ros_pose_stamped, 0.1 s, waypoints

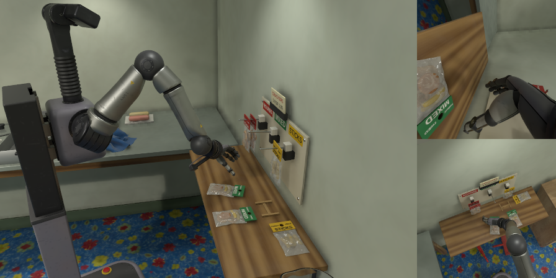R 512 -296 93, 55 -31 -78, 58 81 9, 79, tips 12 -6 104, 18 85 105, 4 86 106, -10 86 102. Base. Camera -91 -1182 688, 45 79 -41, 86 -50 -2
pose: {position: {x: 0.5125, y: -0.2957, z: 0.0928}, orientation: {x: 0.304, y: 0.892, z: -0.062, w: 0.328}}
gripper: {position: 0.0792}
thumb: {thumb_x: 0.0122, thumb_y: -0.0064, thumb_z: 0.1042}
index: {index_x: 0.0179, index_y: 0.0851, index_z: 0.1052}
middle: {middle_x: 0.0035, middle_y: 0.0858, middle_z: 0.1055}
ring: {ring_x: -0.0103, ring_y: 0.0863, ring_z: 0.1019}
base: {forward: 0.0000, left: 0.0000, turn_left: 0.000}

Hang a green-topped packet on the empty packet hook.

pose: {position: {x: 0.5005, y: -0.3150, z: 0.0616}, orientation: {x: 0.350, y: 0.922, z: -0.037, w: 0.161}}
gripper: {position: 0.0795}
thumb: {thumb_x: 0.0123, thumb_y: -0.0066, thumb_z: 0.1048}
index: {index_x: 0.0179, index_y: 0.0852, index_z: 0.1052}
middle: {middle_x: 0.0036, middle_y: 0.0872, middle_z: 0.1055}
ring: {ring_x: -0.0102, ring_y: 0.0867, ring_z: 0.1027}
